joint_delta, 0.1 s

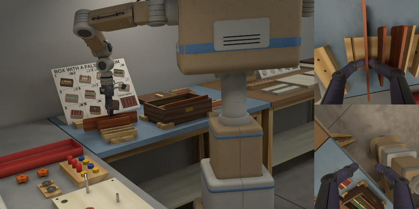R joints 116 35 -115 133 -69 9 15, 291 -236 1073, 0 0 -100, -99 16 0, 34, tips 0 -25 146, 0 25 147. L joints 80 77 -116 97 -54 -6 126, 263 520 890, 0 0 -100, -95 -31 0, 6, tips 0 12 146, 0 -11 147. Torso joints 631. Base. Camera -1376 326 1381, 96 -2 -27, -4 -100 -7

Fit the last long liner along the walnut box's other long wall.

R500500500500500500500501t500499501i500501500 L500500500500500500500494t500496501i500505500 B500500500
